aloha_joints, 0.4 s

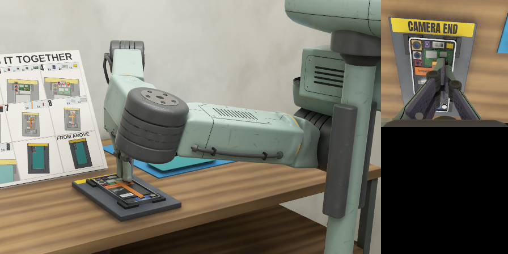R joints -80 99 78 118 76 96 148, 615 141 45, 0 0 -100, -13 -99 0, 0. Torso joints 618. Base. Camera -332 943 477, 67 -70 -26, -72 -69 3
[-1.403, 1.735, 1.354, 2.066, 1.323, 1.680, 2.580, 0.00, 0.618, 0.000, 0.000, 0.000]

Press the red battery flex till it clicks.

[-1.404, 1.727, 1.365, 2.071, 1.334, 1.673, 2.579, 0.00, 0.618, 0.000, 0.000, 0.000]
